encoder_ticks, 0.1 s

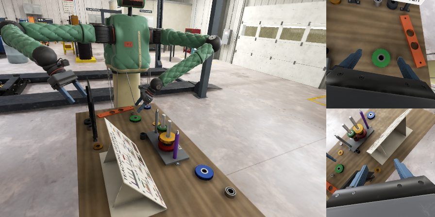R joints 97 72 -103 100 -70 48 -33, 815 -451 1081, 38 49 -78, 79 -61 0, 74. L joints 92 27 -125 117 -98 21 -12, 559 -95 864, -10 -61 -79, -99 17 0, 102. Torso joints 752. Base. Camera 1626 -422 1395, -81 40 -43, 42 91 6
3147,2870,873,3189,1255,2598,1670,74,3095,2354,626,3384,935,2292,1915,102,752,0,0,2048

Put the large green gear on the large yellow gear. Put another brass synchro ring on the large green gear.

3104,2852,891,3150,1330,2637,1505,74,3067,2331,619,3355,999,2289,1798,102,751,0,0,2048
